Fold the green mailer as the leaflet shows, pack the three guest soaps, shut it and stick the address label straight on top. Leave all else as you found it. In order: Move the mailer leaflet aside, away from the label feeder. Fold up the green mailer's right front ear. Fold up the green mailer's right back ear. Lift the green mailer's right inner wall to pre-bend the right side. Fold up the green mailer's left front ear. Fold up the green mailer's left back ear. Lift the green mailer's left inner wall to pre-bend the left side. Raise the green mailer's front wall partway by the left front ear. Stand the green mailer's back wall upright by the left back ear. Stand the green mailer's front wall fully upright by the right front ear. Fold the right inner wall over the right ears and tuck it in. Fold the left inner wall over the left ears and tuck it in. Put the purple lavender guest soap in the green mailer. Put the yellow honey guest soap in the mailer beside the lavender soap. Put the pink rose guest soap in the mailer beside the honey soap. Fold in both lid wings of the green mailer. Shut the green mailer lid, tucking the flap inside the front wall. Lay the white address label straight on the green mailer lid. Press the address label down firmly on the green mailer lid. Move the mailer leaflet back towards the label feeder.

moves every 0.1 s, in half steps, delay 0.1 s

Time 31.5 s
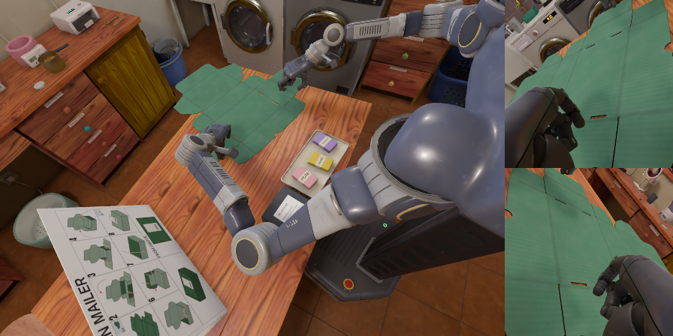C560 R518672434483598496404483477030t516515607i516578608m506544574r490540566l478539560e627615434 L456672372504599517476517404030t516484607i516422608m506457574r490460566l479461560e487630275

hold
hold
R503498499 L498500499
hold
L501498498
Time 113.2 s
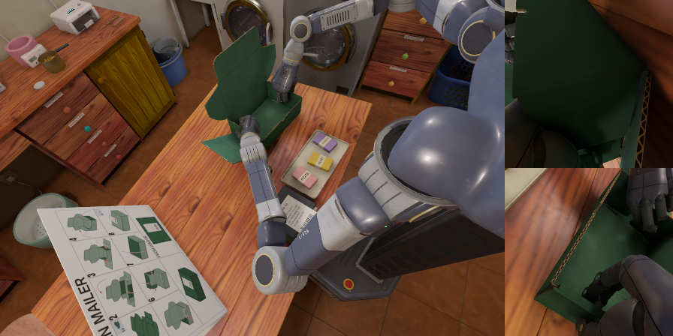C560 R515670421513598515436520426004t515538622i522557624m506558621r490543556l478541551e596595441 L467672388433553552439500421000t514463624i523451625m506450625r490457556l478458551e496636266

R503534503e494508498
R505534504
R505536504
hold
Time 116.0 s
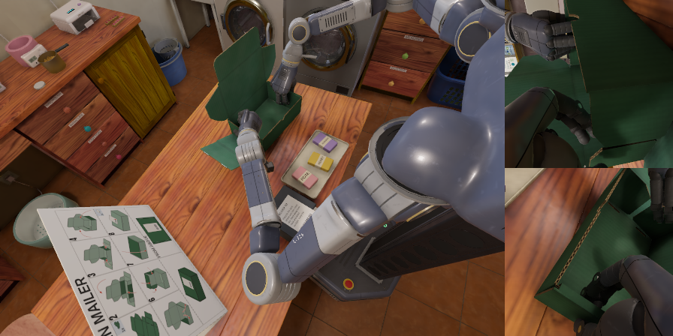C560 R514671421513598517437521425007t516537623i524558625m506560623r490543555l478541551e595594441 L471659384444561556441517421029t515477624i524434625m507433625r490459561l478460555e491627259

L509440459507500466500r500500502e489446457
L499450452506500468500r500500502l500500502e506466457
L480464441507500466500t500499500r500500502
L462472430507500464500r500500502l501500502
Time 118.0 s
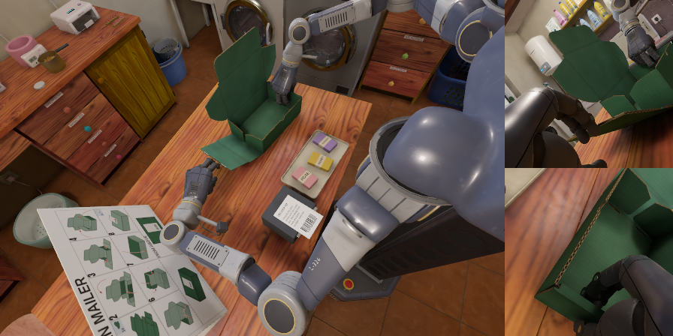C560 R514671421513598517437521425007t516537623i524557625m506559623r490543555l478541551e595594441 L450663340513573568484569429025t515474624i524433625m507433625r490459566l478461560e500630250

hold
hold
R504502500
L504498500
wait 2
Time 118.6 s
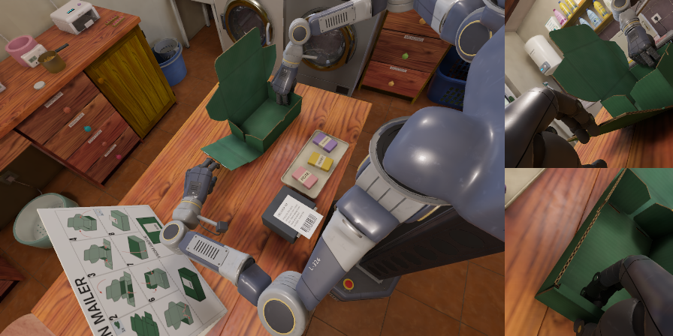C560 R514671421513598517437521425007t516537623i524557625m506559623r490543555l478541551e595594441 L450663340513573567484569429025t515474624i524433625m507433625r490459566l478461560e500630250

hold
R504502501 L495510492
R504504501 L486524486500502500500
R504504501498500499500 L489532489
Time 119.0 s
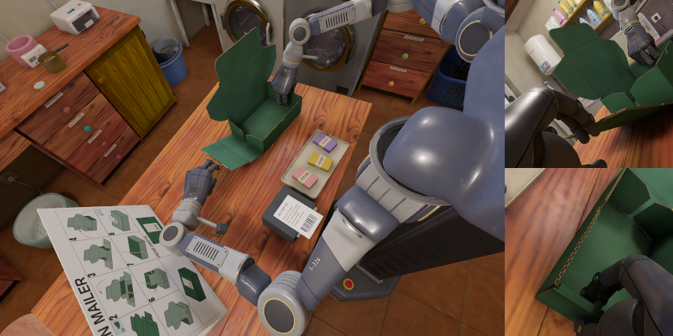C560 R514671421513598517437521425007t516537623i524557625m506559623r490543554l478541551e595594441 L448665338513573567484569429025t515474624i524433625m507433625r490459566l478461560e499630251

R504506501 L497534497
L500522500
L502506501
hold
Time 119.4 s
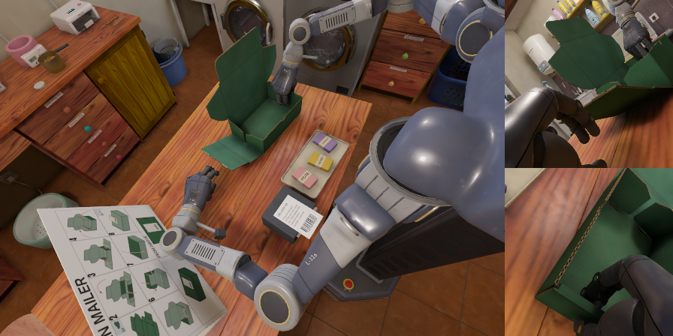C560 R514671421513598517437521425007t516537623i524557625m506559623r490543554l478541551e595594441 L447670338513573567484569429025t515474624i524433625m507433625r490459566l478461560e498631254

hold
L518498520502500501500t500509500i500491500m500491500e505502498
L533494538t500517500i500483500m500483500e511508498
L535476537503502499500t500518500i500482500m500482500e510506495
L529456530503506499500e501496492
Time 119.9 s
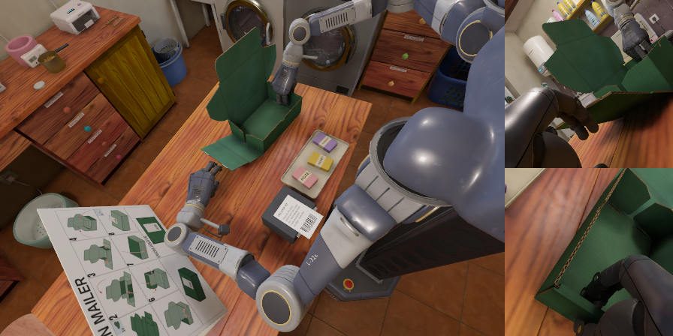C560 R514671421513598517437521425007t516537623i524557625m506559623r490543554l478541551e595594441 L452669343513572568483569430049t515485624i524421625m507421626r490459566l478461560e500632253

Rt502511497i498491497 L528450528500510500500e490488494
L527450530500512500500e483484500
L526454533500516500500
L529458537502518501500
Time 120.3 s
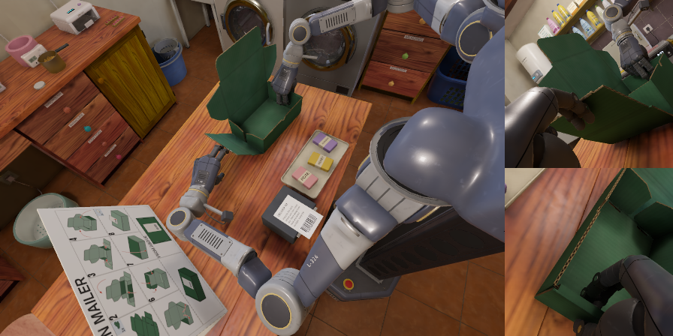C560 R514671421513598516437521425007t516536624i523557625m506559623r490543554l478541551e595595441 L457659349519572567478570432064t515493624i524414625m507414625r490459566l478461560e497629253

L532462540502520501500
L533466543503522499500
L533474547503524499500e462482537
L535484550500524500500e460482543
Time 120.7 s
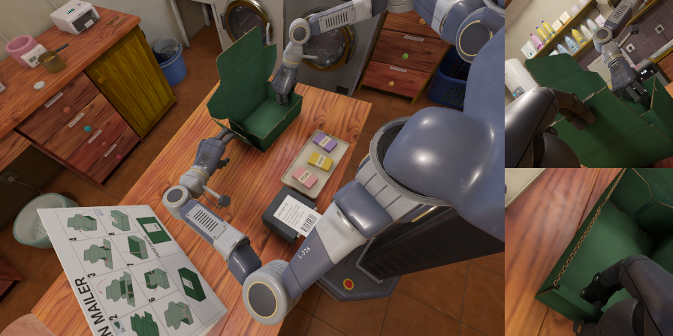C560 R514671421513598516437521425007t516536624i523557625m506559623r490543555l478541551e595595441 L464651358530571564468571437064t515493624i524414625m507414625r490459566l478461560e490626259

L536490550497524501500m499499500e462484550
L538492553497524503500e465484553
L538498553493522506500e467480552
L538508553488516510500e471480547
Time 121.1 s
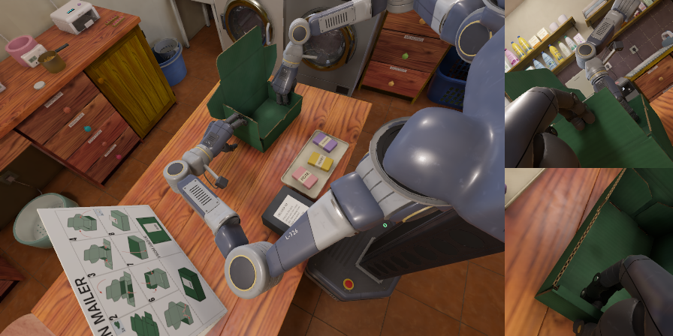C560 R514671421513598516437521425007t516536624i523556625m506559623r490543555l478541551e595595441 L472649369540572556456569443065t515493624i524414625m506413625r490459566l478461560e482622269

L537520548481508516500m501500500e478478535
L536528541478502519500e482478525
L529530530474500522500i500499500e480472520
L522530521474500524500e478466519
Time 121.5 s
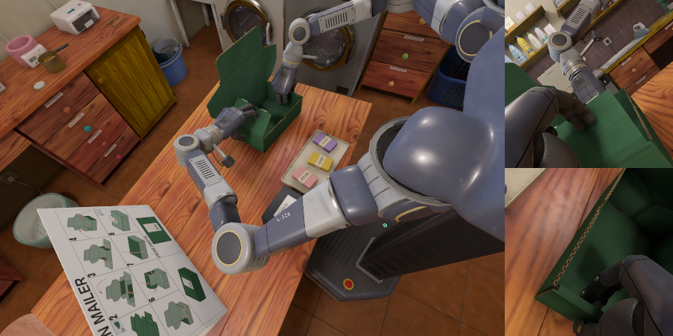C560 R514671421513598516437521425007t516536624i523556625m506559623r490543555l478541551e595594441 L479655379534584542445554436064t515493624i524414625m506414625r490459566l478461560e478617275

L515528516472498523500e477460521
L511526511472498522500e477456526
L506528507472500523500
L502530501474500524500
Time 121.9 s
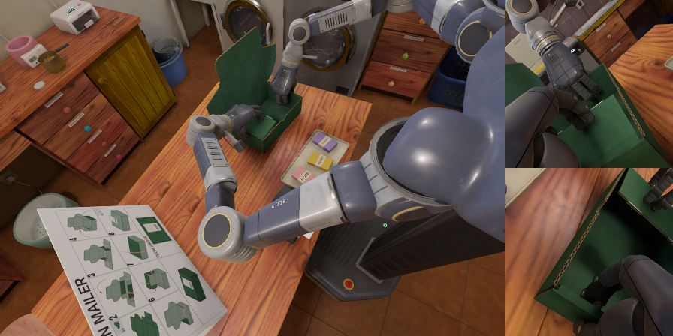C560 R514671421513598517437521425007t516536624i523556625m506559623r490544555l478541551e595594441 L481661381518596523438529427065t515493624i524413625m507414625r490459566l478461560e473607280

L499528497474498524500m499499500
L496524494474498522500
L496514494484500513500
L499504497494500504500
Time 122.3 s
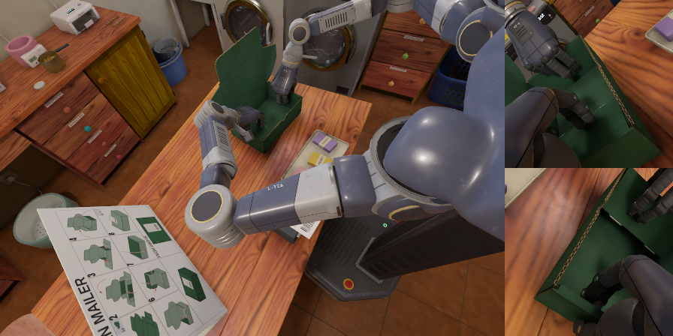C560 R514671421513598517437521425007t516536624i523556625m506559623r490544555l478541551e595594441 L480667380502600505436505424066t515493624i524413625m506412625r490459566l478461560e470600285

Li500501500m500501501
hold
L502500501499500502500t500495500m500500501e497490507
L511500511493500508500t500487500m500500499
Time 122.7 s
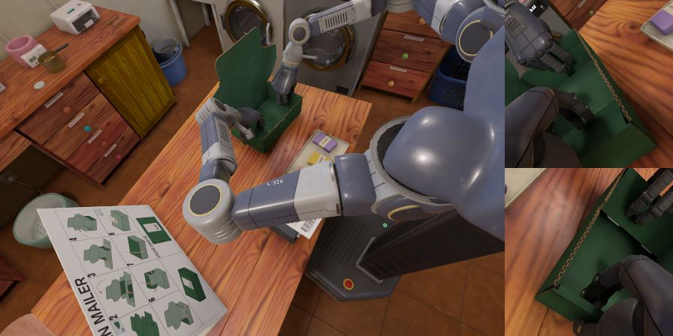C560 R514671421513598517437521425007t516536624i523556625m506559623r490544555l478541551e595594441 L480667379501600504436503424066t515493624i524413625m506412626r490459566l478461560e470599286

L519498518486498514500m500500499
L515500512482498514500t500489500
L506502502482498514500t500501500i500501500
L503504499484500513500t501488498i499507500m500507500r500500499l501499499
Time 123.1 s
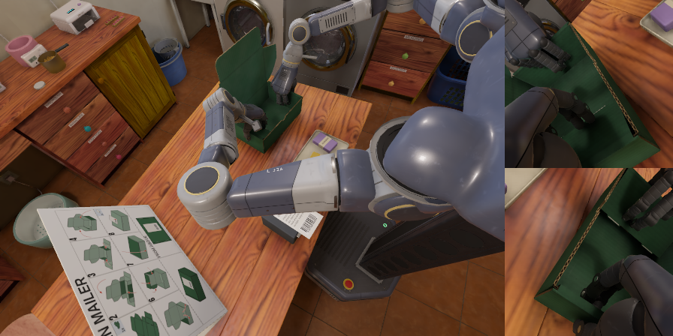C560 R514671421513598517437521425007t516536624i523556625m506559623r490544555l478541551e595594441 L481667381492599493437489423056t515484625i524414625m506412625r490459566l478461560e469591294

L501506498485500511500t501481496i499511500m500511499r500500497l501500497
L500506496485500511500t501486498i500507500m500507500l501500497
Rt501512496i499493497 L500504496487500512500t501484497i500508499m500507499r500500497
L501504498489500511500t501485497i500508499m500507499r500500497l500499498e503482527
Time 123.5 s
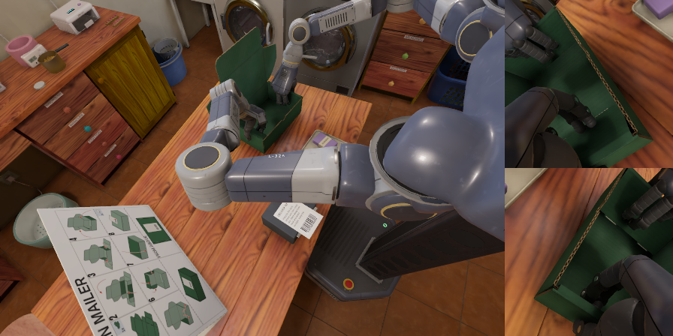C560 R514671421513598517437521425007t516536624i523556625m506559623r490544555l478541551e595594441 L480668380483597482438475425042t515477624i523420625m506419625r490459563l479461557e469587300

L499504497491500507500t501484497i500509499m500508499
L499504497t501484496i499509499m500507499r500499498l500499498
L500506496t501483496i499509499m500507499r500499498
Lt501482495i499508499m500507499
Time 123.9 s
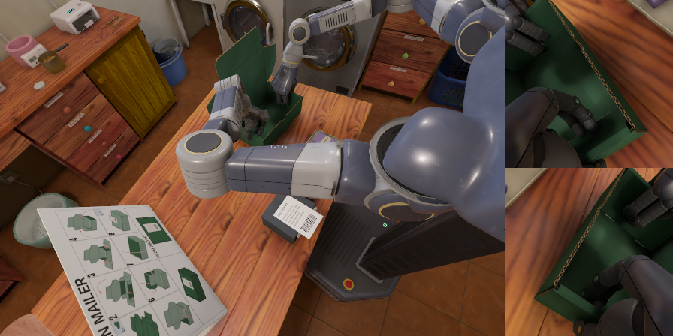C560 R514671421513598517437521425007t516536624i524556624m506559623r490544555l478541551e595594441 L479669379479595477440469427029t515471623i523427625m506426624r490459560l479460555e469585301

Lt501482495i500509499m500506499l500499499
Lt502481494i500508498m500506499
Lt502480493i500509498m500507498r500499499l500500499
Lt502478492i499509498m500507498r499499498l500500499
L504502500t502477492i499510498m500508498
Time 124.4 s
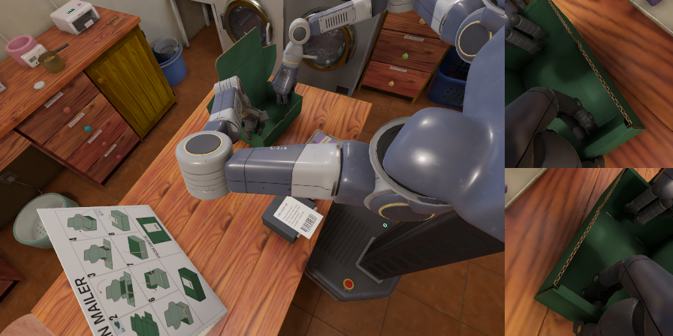C560 R515671421513598517437521425007t516536624i524556624m506559623r490543555l478541551e595594441 L479669379478595477440468427022t515468623i524432624m506431624r490458559l478459553e469585301

L501504496t502475491m500509498
L500506496t503474490i499511497m500510497l500500499
L500506496t503473489i499513497m499511497
L498508493m499512496
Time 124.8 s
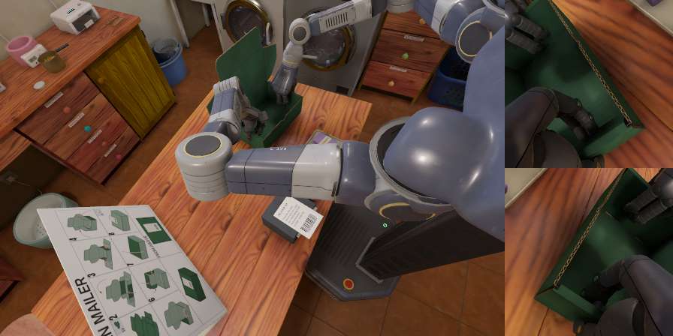C560 R515671421513598517437521425007t516536624i524556624m506559623r490544555l478541551e595594441 L479669379479595478440469426021t515467623i524432625m506430624r489458557l478459552e469585300

L498508493501500498500t503472488i498514496m499513496r500500499
L498506493509500493500
L497504492518502486500t503471487i498515495r500499499l501499499e498532461
L497504492522502481500i499516495m500514495
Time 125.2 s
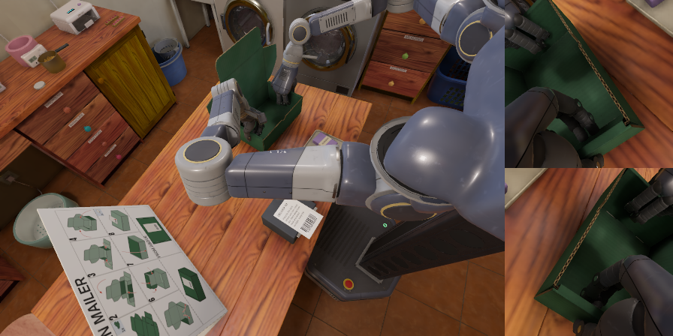C560 R515671421513598517437521425007t516536624i524556624m506559623r490544555l478541551e595594441 L478669378483597483439476425018t515465622i523433625m506432624r490458557l478459552e469589295

L498502495523500479500
L501502498516500487500
Lt503477490i498513496
Lm499508497
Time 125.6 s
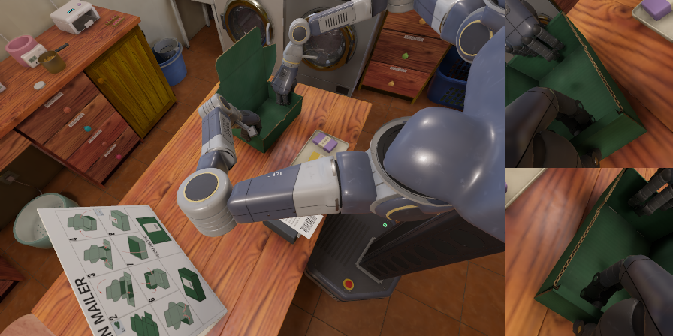C560 R515671421513598517437521425007t516536624i524556624m506559623r490543555l478541551e595594441 L478669377493600495437492423008t515460621i524437624m506437623r490456556l478458551e469595288

hold
Lt503477489
hold
L506504502498500499500t503477489
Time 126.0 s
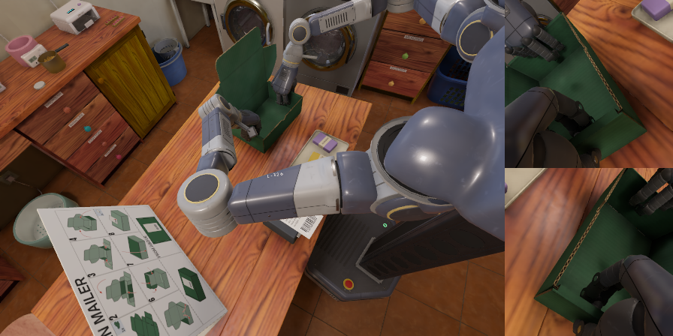C560 R515671421513598517437521425007t516536624i524556624m506559623r490543555l478541551e595594441 L478669377493600495436492423006t515460621i523439624m505439623r490456556l478458551e469595288

L509506505488500508500
L512508509481500516500e497462548
L510508508485500511500e499472542
Lm500505498r500500499
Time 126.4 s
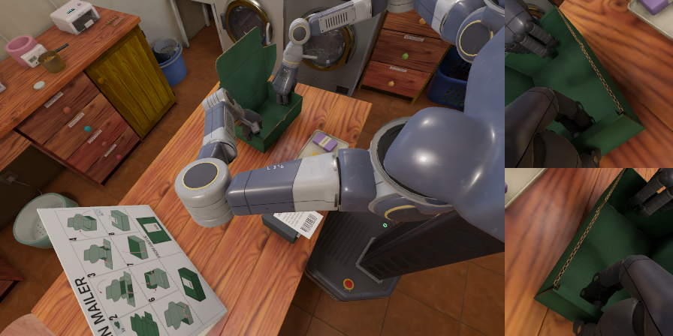C560 R515671421513598517437521425007t516536624i524556624m506559623r490543555l478541551e595594441 L478669377485598486438480425005t515460621i523440623m505440622r490457556l478458551e469588295

hold
hold
L506506502511500489500
L504504501522500481500
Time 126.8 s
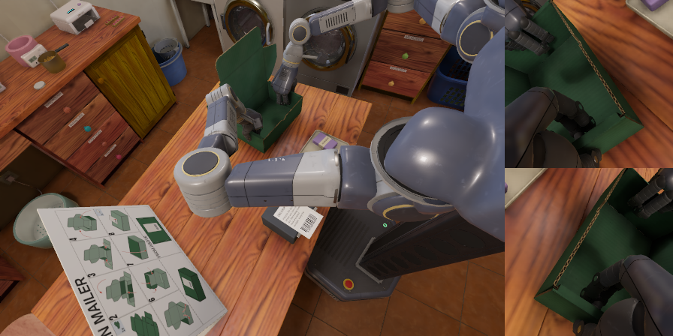C560 R515671422513598517437521425007t516536624i524556624m506559623r490543555l478541551e595594441 L478669377485598486438480425005t515460622i523440623m505440622r490457556l478458551e469590293

L503502499526502478500
L503502499524502481500m500504498
Rt501513496 L504502501516500487500i499508497
Ri498494498 Lm500503499
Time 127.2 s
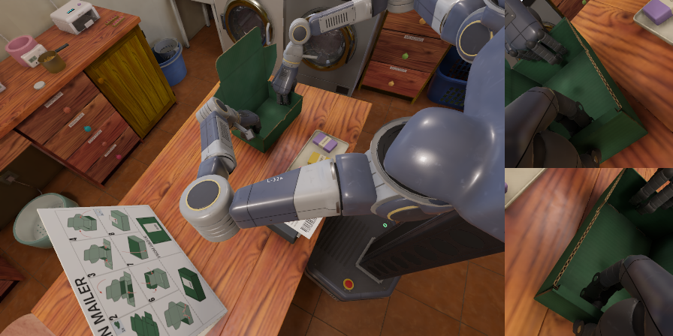C560 R515671422513598517437521425007t516536624i524556624m506559623r490543555l478541551e596594441 L478669377498600502436501424004t515460622i523441623m505440622r490456556l478458551e470599285

hold
hold
L509506505492500505500e494476521
L510508508480500514500e490454543
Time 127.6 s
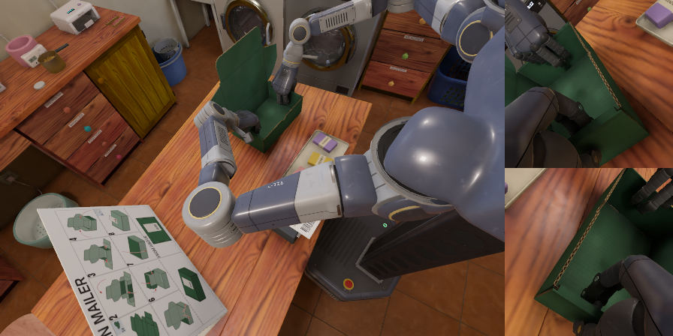C560 R515671422514598517437521425007t516536624i523556625m506559623r490543555l478541551e595594441 L478669377499600502436501423004t515460622i523441623m506440622r490456556l478458551e470597286

L511508511476498519500t502477489e493458557
L511510511478498519500e498464551
L509516505487500512500e500486539
L506522502e502508518
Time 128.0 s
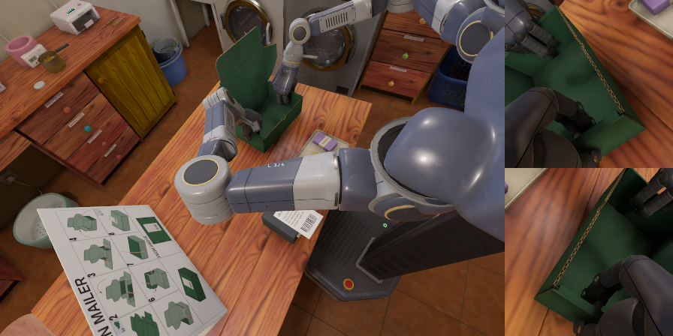C560 R515671422513598517437521425007t516536624i523556625m506559623r490543555l478541551e595595441 L478669378485598486438480424005t515460622i523441623m506441622r490457556l478458551e469589295

L503528499t504475488m500505498e502516507
L501532498
L501532496
L500536496
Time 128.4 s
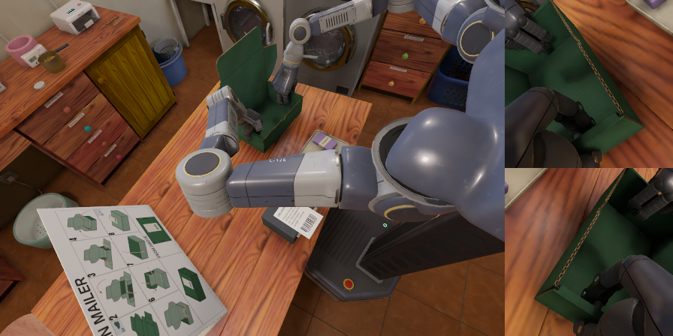C560 R515671422513598517437521425007t515536624i523556625m506559623r490543555l478541551e595595441 L478670378484598486438479424004t515461622i523442622m506442621r490456555l478458551e469589295

L500536496497500497500
L500536494
hold
hold
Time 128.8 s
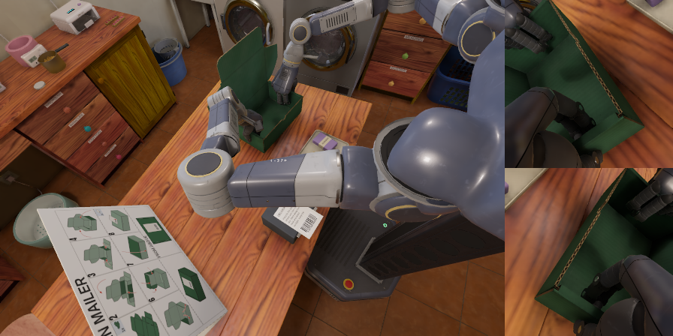C560 R515671422513598517437521425007t515536624i523556625m506559623r490543555l478541551e595595441 L478671378484598486438479425004t516462622i523443622m506443621r490457553l478458551e469590296

L498532493
hold
Rt501509497i500495498 L498530493t502479491i499504499m500502499
R501502498t500503499i500498499 L500524494t501493498i500501500m500501500r500500501
R502498501t500499500i500501500m500501500 L500514494t500501500i500499500m500499500r500500501
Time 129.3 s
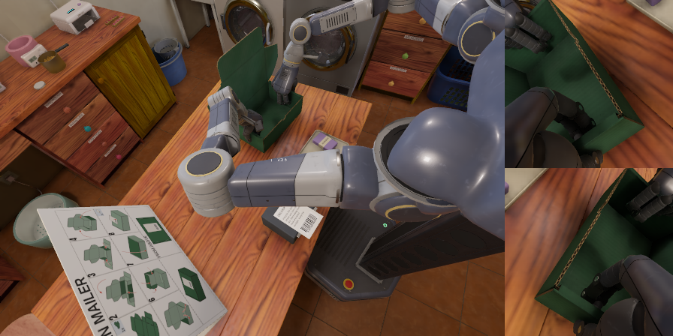C560 R515671421513598516437521425008t515535624i523556625m506559623r490543555l478541551e595595441 L478671378483598486438479425005t515463623i523443622m506443620r490457553l478458551e469590296

R504494501t500498500i499502500m500502500 L502506494t500502500i500498500m500498500r500500501
R506492502t500497500i500503500m500504500 L502498494t500502499i500497500m500496500r500500501
R506490500t500496500i500504500m500505500 L503492497t500503500i500496501m500495501
R504492500t500487500i500514500m500514502r500499502l501499503 L503488497t500515501i501486502m500487503r500503503l500502504
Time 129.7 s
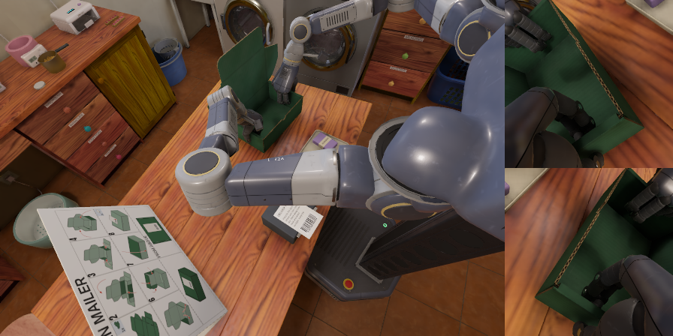C560 R516670422514598516437521425015t515532624i523561625m506563623r490543556l478541551e597594441 L478671378485598485437478425012t515466622i523439623m506439621r490457554l478458551e469590295

R503494499t500487500i500517500m500513502r500498506 Li501486503m500488504r500502505l500501503
Ri501511500m500508502r500499505l501498506 L503496499t500511501i501491502r500502508l501502506
Rt500495500r500499503l500499503 Lt500505501i500497501m501496502r500501505l501500503
Rr500498504 Li500499500m501498501l500500503
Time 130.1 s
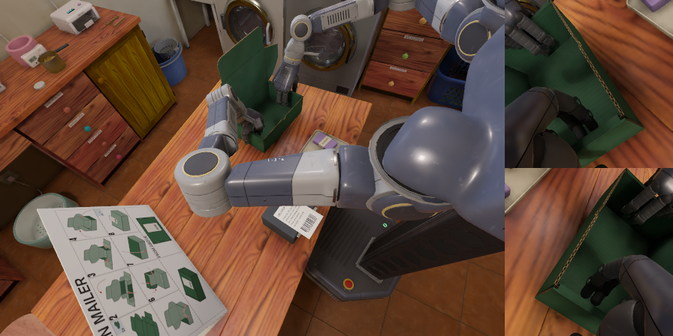C560 R516669422513598516437521425041t515520624i524576625m506575625r490541561l478539556e597594441 L478669378485598485438479425039t515480624i524426625m506427625r490460561l479460556e469589295

R501496496t500496500i500502500m500503500l500500502 L501496498i500499500r500500503l500500502
R503474499497500503500t500488500i500511500m500511500r500499503e507488503 L500472496507500494500i500499500m500499500r500500503e499494485
R504446500493502508500t500481500i500519500m500519500r500500502e519480505 L498446493515500489500r500500503e496494464
R508426495490504509500t500479501i500521501m500523500l501500502e531478508 L490426486521500484500r500500502l500500501e500504444
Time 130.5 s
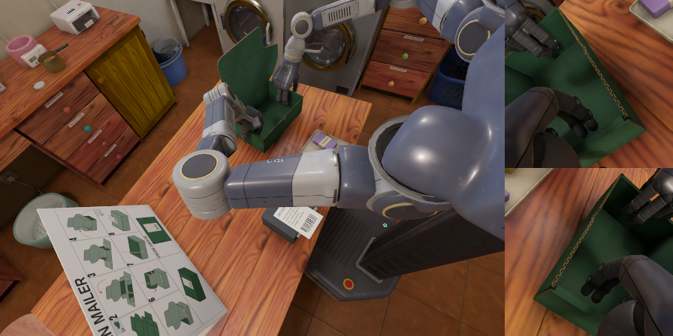C560 R516663422511599513436517425063t515508625i524586625m506586626r490539565l478539558e599591442 L478664378489599490437486424041t515481624i524425625m507425625r490460564l478460558e468588291

R516426485490508509500t500484500r500501501e538478508 L483418478522500481500r500500502e502508443
R527450469493520508500t500491499i500507499e547478507 L463426469516496487500e503496452
R537480454496532505500e554478505 L444438462506492496500l501501501e504482463
R542494445499536502500e548470503 L434444455500492500500e504476467
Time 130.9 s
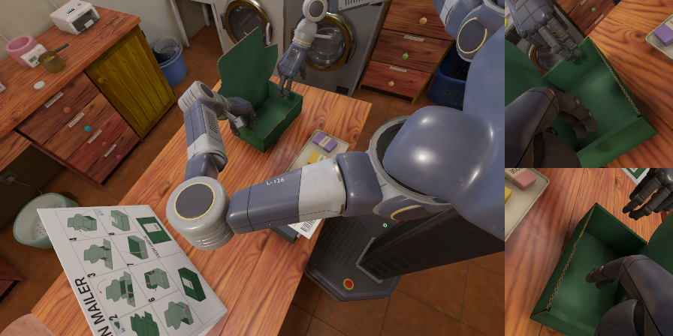C560 R521652416507600507425510434095t515492624i524601625m506602625r490540566l479539559e610585444 L470648372498600502438500421041t515481624i524425625m507425625r490460566l478460559e469586278

R544496446501536503500e539460500 L431450452498492499500e504478472
R542498447501536503500e529454498 L431452452500490500500e507478477
R536502450499536502500e514454497 L431450452500490500500
R529508458499536502500e501462496 L431450452500490500500
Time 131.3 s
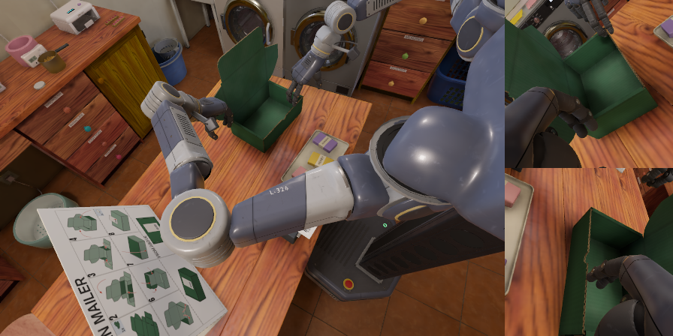C560 R529652404507600506410509457096t515491624i524602625m506602625r490540566l479539559e617575443 L455636362499600501444500417041t515481624i524425625m506425625r490460566l479461560e470581272

R520512465499538502500e493476497 L432452453500492500500
R515516467497538503500e489500500 L435456456498492499500
R514516469499536504500 L445460464497492501500
R516516470499536502500 L472478479499496502500
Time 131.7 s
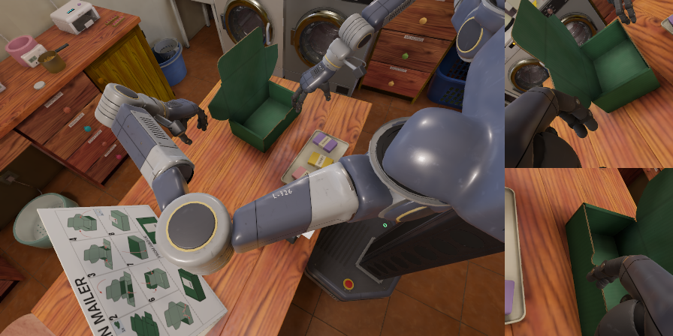C560 R533655397506600504402506483096t515491624i524602625m506602625r490540566l479539559e616575443 L440627352499600501450500414041t515481624i524425625m506425625r490460566l479461560e471577270

R516514470499538502500 L495494492
R513514471501538503500 L503498499
R511514470500536504500e472564496
R513516471500536504500 L502500501
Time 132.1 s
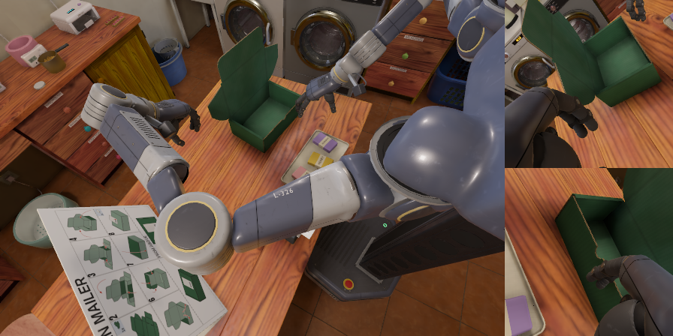C560 R536659390505600502401504511096t515491624i524602625m506602625r490540566l479539559e612589443 L439626351498600501450500414041t515481624i524425625m506425625r490460566l479461560e471577270

R513516471501536503500
R513514471501536503500
R514514469499536502500
R516516470499536502500e447556476
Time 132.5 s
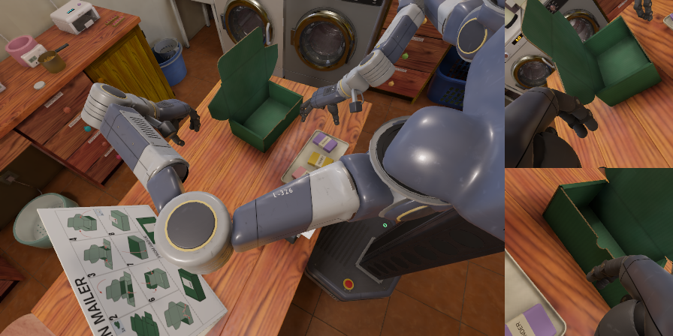C560 R538662384503600500407502537096t515491624i524602625m506602625r490540566l479539559e604604440 L439626351498600501450500414041t515481624i524425625m506425625r490460566l479461560e471577270

R516516470501536503500
R514516469501536503500
R515516472501536503500
R515516472501536503500
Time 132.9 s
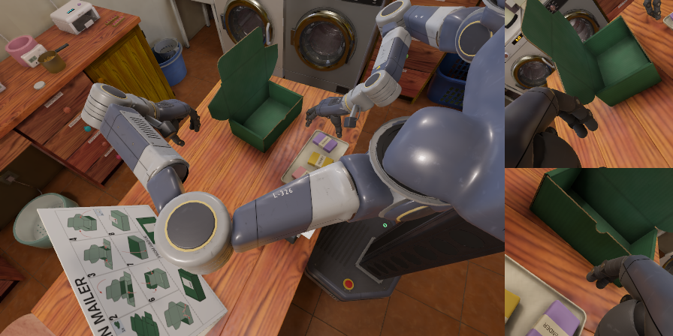C560 R541666377501600500421501561096t515491624i524602625m506602625r490540566l479539559e593617432 L439626351498600501450500414041t515481624i524425625m506425625r490460566l479461560e471577270

R514514473499532502500
R510508485500520500500e478526474
R504502495
hold
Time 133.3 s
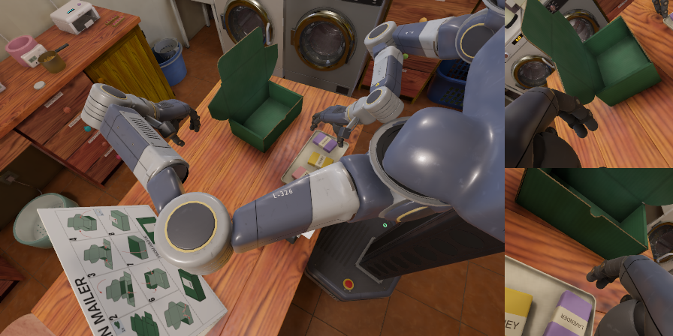C560 R543667373500600500432500573096t515491624i524602625m506602625r490540566l479539559e587624426 L439626351498600501450500414041t515481624i524425625m506425625r490460566l479461560e471577270

hold
hold
hold
R504520501
R504538506500498500500
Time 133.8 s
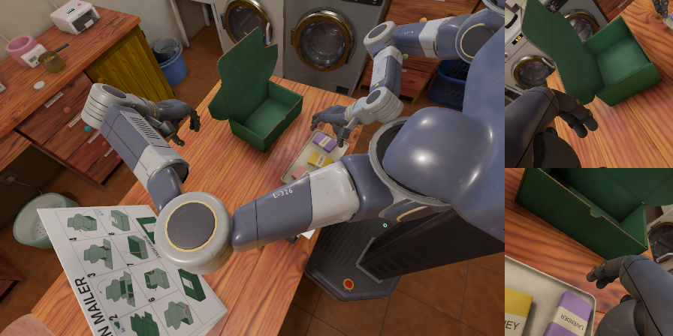C560 R543669373501600500432500573096t515491624i524602625m506602625r490540566l479539559e588624426 L439626351498600501450500414041t515481624i524425625m506425625r490460566l479461560e471577270

R504540506
R503532503499498502500
R502518501
R502506501
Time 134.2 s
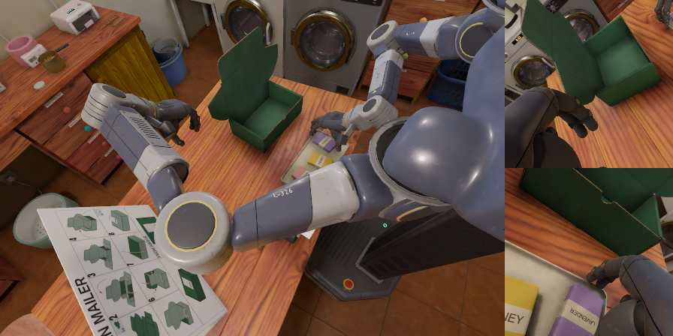C560 R543676374500600500431500572096t515491624i524602625m506602625r490540566l479539559e591625427 L439626351498600501450500414041t515481624i524425625m506425625r490460566l479461560e471577270

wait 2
Rt500505500i500494500m500495500
Rt500513500i500487500m500488500
Rt500512500i500487500m500487500
Ri500488500m500500501
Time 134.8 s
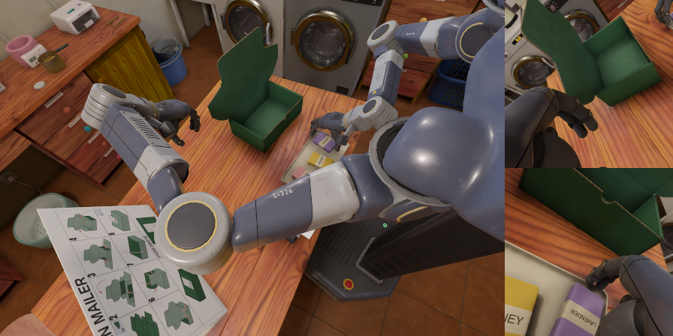C560 R543676375499600501431499572080t515500625i524593625m506597625r490540566l479539559e591625427 L439626351498600501450500414041t515481624i524425625m506425625r490460566l479461560e471577270

Rt500500501i500501501m500501501
Rt501507502i499499501m500498501r500500498l500500498
Rt501515501i499496501m500494500r500500497
Ri499494500m500493500r500500497l501500497
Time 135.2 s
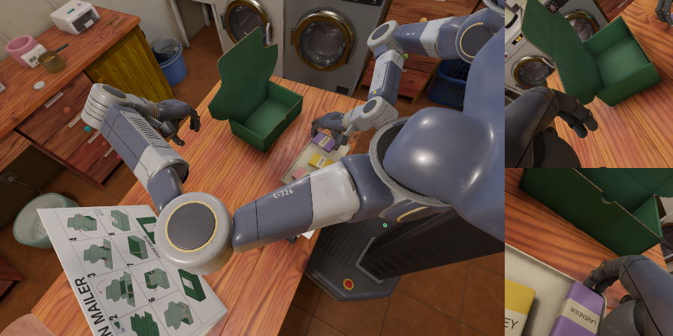C560 R543676374499600501431499572074t515504625i524590626m506595625r490540565l479539558e591625427 L439626351498600501450500414041t515481624i524425625m506425625r490460566l479461560e471577270

Rt500513500i500491500m500491500r500500497
Ri499489500r500500497l501501498
Rt502513500m500491500r500500497l500500498
Rr500500497l500500498
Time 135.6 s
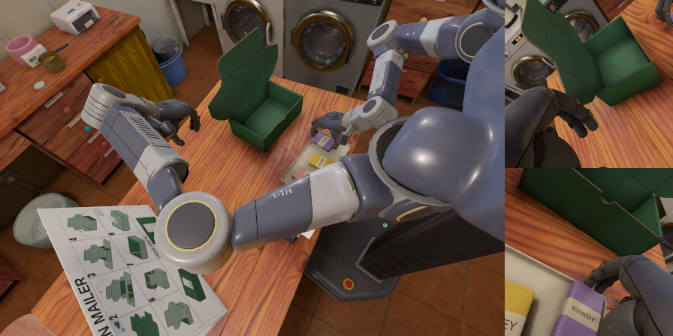C560 R543676375499600501431499572071t514506625i524590626m506593625r490540561l479540555e591625427 L439626351498600501450500414041t515481624i524425625m506425625r490460566l479461560e471577270

Rl500500498
Rr500501497l500501498
R505498498
R503482497
